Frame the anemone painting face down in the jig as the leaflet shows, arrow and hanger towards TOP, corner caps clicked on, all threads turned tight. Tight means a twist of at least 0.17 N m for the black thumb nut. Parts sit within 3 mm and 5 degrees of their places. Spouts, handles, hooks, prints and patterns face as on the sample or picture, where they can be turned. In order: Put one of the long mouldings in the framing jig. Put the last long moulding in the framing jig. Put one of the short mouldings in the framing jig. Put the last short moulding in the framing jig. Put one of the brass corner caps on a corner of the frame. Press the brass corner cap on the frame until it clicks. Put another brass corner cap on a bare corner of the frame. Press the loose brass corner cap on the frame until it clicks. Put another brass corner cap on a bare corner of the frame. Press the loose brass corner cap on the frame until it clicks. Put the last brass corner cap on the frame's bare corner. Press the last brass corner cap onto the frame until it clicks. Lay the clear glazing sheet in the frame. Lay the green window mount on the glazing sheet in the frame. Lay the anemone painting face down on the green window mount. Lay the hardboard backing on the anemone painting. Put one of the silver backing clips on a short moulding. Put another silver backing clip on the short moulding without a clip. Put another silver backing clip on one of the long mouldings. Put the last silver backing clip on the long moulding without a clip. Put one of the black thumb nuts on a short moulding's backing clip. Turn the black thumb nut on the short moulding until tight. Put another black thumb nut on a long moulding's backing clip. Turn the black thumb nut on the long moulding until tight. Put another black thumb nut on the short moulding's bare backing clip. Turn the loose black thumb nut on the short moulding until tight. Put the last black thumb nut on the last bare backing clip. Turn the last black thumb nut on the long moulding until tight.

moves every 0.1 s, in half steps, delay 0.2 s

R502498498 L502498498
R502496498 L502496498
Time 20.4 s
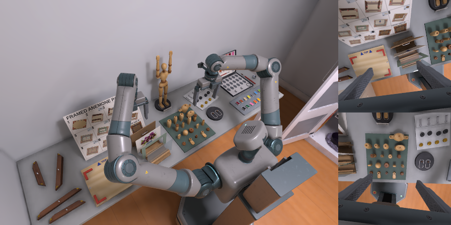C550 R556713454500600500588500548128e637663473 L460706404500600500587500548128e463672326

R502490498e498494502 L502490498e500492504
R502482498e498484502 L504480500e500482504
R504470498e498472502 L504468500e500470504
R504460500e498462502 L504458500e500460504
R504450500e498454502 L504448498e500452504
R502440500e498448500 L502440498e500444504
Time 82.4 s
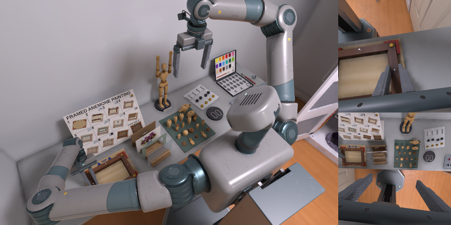C550 R523636423500600500588500548128e605586442 L408775348525590465419500442023e407681295

L500506502
L498504502
hold
hold
hold
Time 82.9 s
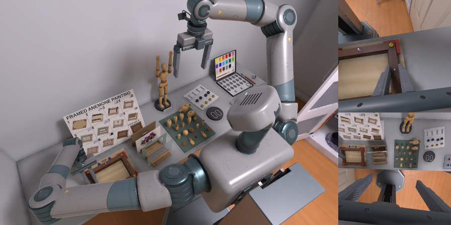C550 R524636423500600500588500548128e605586442 L408777348527588462419500442023e407683298

hold
L500500502502500502515
hold
hold
L502498498
L502496496500500500500
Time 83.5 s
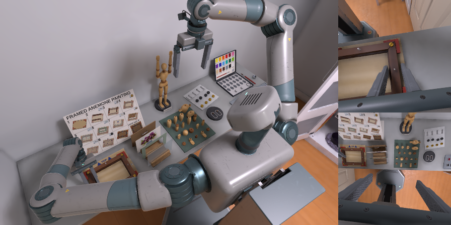C550 R524636423500600500588500548128e605586442 L408777348527588462418500442038e407683298

hold
L502498498
hold
hold
hold
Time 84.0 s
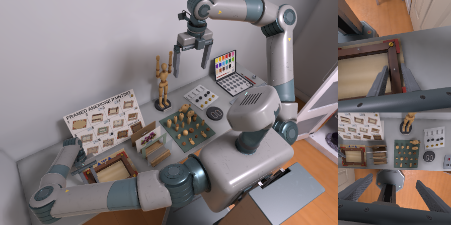C550 R524636423500600500588500548128e605586442 L408777348527588462419500442038e407683298

L502472500
L504446496
L513420483
L529410464
L549416433
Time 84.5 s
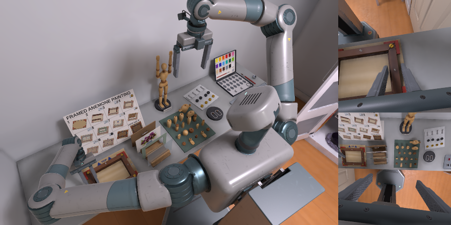C550 R523636423501600500588500548128e605586441 L408773348527588462418500442038e407682297

L567426409
L576436391
L578442390
L571452403
L558462424
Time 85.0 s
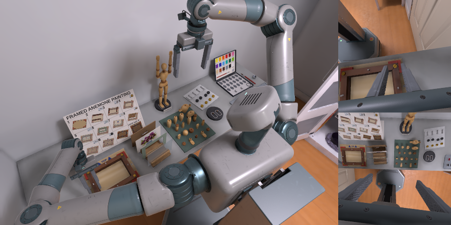C550 R524636423500600500588500548128e605586442 L418758334527589462418500442038e409674281

L538476451
hold
hold
hold
hold
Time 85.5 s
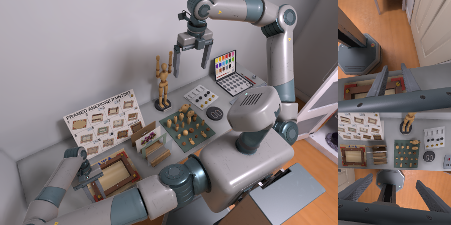C550 R524636423500600500588500548128e605586442 L426753322527588462418500442038e413667267

hold
hold
B501494500
B502484500
B504472500
B506461500
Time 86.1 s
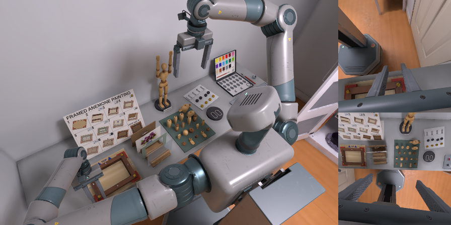C550 R524636423501600500588499548128e605586442 L427753322528588462419500442038e414667267

B508451500
B509443500
B509438500
B510434500
B510432500
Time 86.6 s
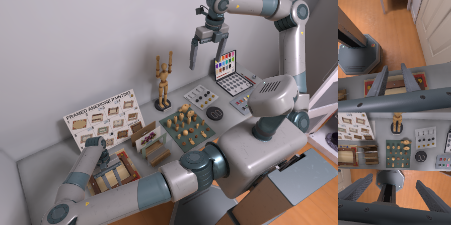C550 R544636439500600500588500548128e623586455 L447753338527588462418500442038e430667280

B510433500
B510436500
B509440500
B508447500
B507456500
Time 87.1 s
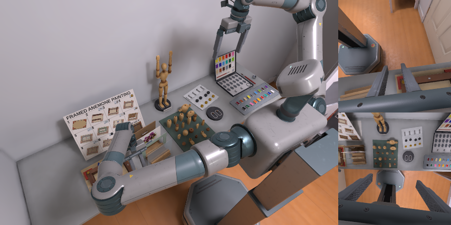C550 R572636460500600499588500548128e650586476 L474752359527588462418500442038e458667301

B506466500
B503476500
B501488500
hold
hold
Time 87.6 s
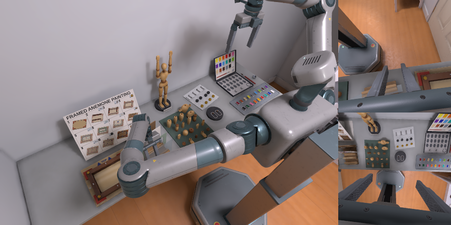C550 R587636472500600499588500548128e667586490 L490752371527588461418500442038e476667315

hold
hold
hold
hold
hold
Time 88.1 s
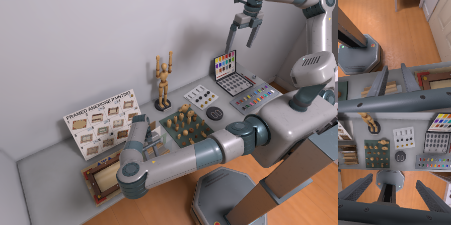C550 R586636471501600500588500548128e667586490 L489753370528588462419500442038e476667315

hold
L511480513500494502500
L522460532500486504500
L538432555501476508500
L549416574501468510500
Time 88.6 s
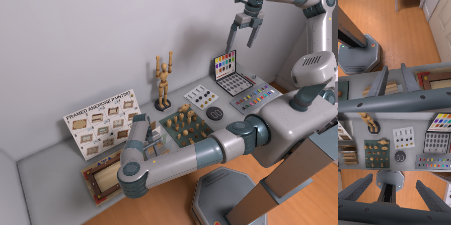C550 R586636471501600500588500548128e668586490 L490752371528588462419500441038e476667315

L559416593501460514500
L568428605501458514500
L575452618501456514500
L581474624501456512500
L583488629501456512500e475526622
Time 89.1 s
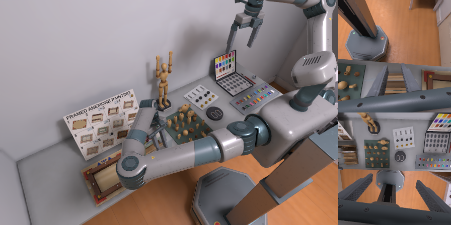C550 R587636471500600500588500548128e668586490 L500738387528591469435494424038e473668322

L584496631501458512500
L584496631503458512500
L584498631503458512500
L584498631503458512500
L582498631501458514500
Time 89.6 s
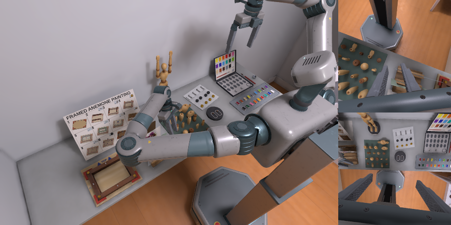C550 R587636471501600500588500548128e668586490 L515736413527594478460490409038e468673345

L582498631501458514500e513514649
L582498631503458514500
L582498631503458514500
L582498631503458512500
R504498498 L582498631503458512500
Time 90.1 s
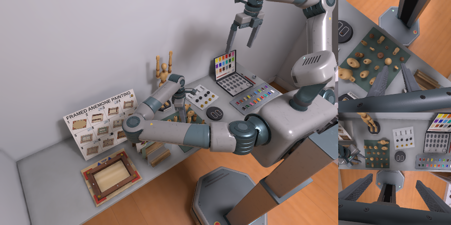C550 R587636471501600500588500548128e668586490 L530736439524596485488488401038e469677374

L582500631503458512500
L582506631503458514500
L581514628503458514500e570498638
L577530624503456514500e575504628
L573546620503456514500e580518616
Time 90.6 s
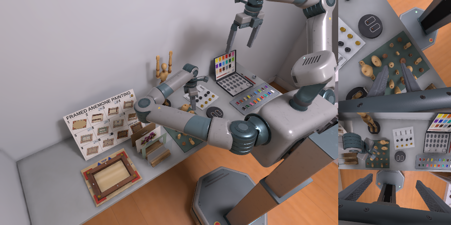C550 R587636471501600500588500548128e668586490 L545736464518598492517489402038e478679402

L568568611503456514500e581532602
L562586603503456514500
L557600593503456514500
L554606588505458514500
L550608584505460514500
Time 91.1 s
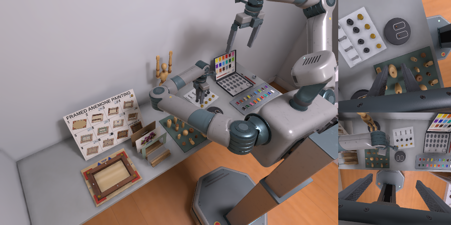C550 R587636471500600500588500548128e668586490 L558748487510599496546492411038e493682425

L546606580505462514500
L539592567503466512500
L530572550503474510500
L520544530502484506500
L509522515
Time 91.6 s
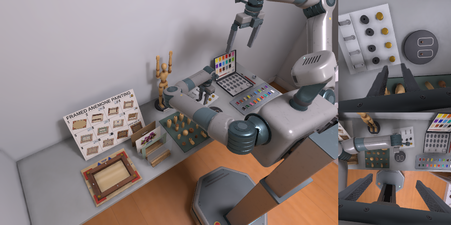C550 R587636471500600500588500548128e668586490 L568767503502600499567498426038e510692439

hold
hold
hold
hold
hold
hold
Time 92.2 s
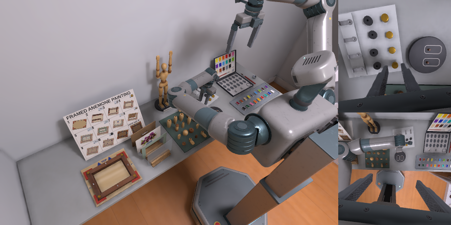C550 R587636471500600500588500548128e668586490 L569772506500600500571500430038e515695442

L500498496
hold
hold
L500500498
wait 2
L500512498
L498528496500500500496
L498540496
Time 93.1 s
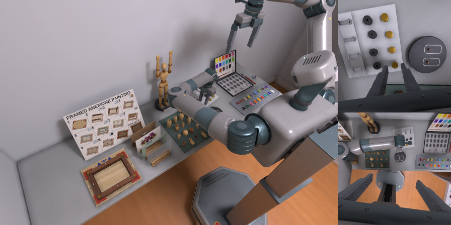C550 R587636471500600500588500548128e668586490 L569772506500600500571500430038e515696441

L498542496500500500492
L500538498
L500534498
hold
hold
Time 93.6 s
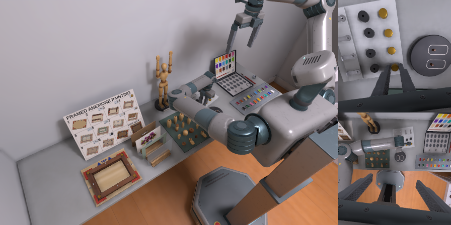C550 R587636471500600500588500548128e668586490 L569779506500600500571500430026e516699441

L500504498
hold
L500504498500498500474
hold
hold
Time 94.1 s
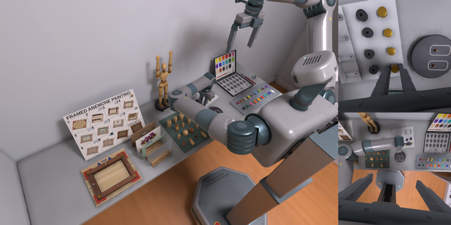C550 R587636471500600500588500548128e668586490 L569781506500600500571500430026e517701440

L500504498500500500500
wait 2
L500478498e496484504
L500450498e489466507
L498406498
L500374496
L500354496
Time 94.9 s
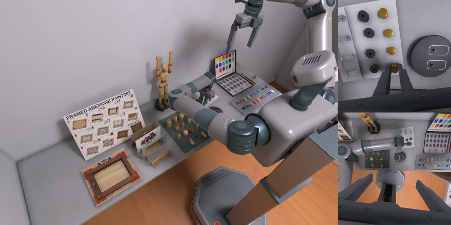C550 R587636472500600499588500548128e668586490 L569778506500600500571500430021e516699441

L497348492
L482352477
L465360457
L447374436e431428459
L432388419
